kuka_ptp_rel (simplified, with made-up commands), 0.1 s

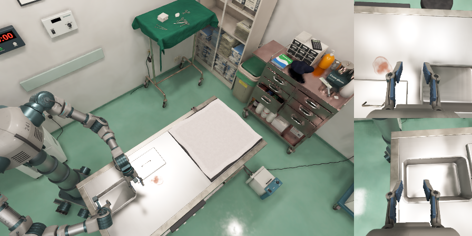R joints 44 23 -52 71 -100 101 -107, 434 -110 115, -48 34 -81, 58 82 0, 50. L joints 34 16 -43 83 -149 64 4, 591 54 120, 47 -32 -82, -57 -82 -1, 50. Torso joints 513. Base. Camera 907 -219 1453, -15 52 -84, 96 29 2

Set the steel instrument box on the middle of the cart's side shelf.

R: PTP_REL {A1 -1.73, A2 1.29, A3 -0.07, A4 2.97, A5 -0.03, A6 -0.70, A7 1.10}
L: PTP_REL {A1 -1.73, A2 0.68, A3 -0.28, A4 2.32, A5 -1.10, A6 0.09, A7 1.16}
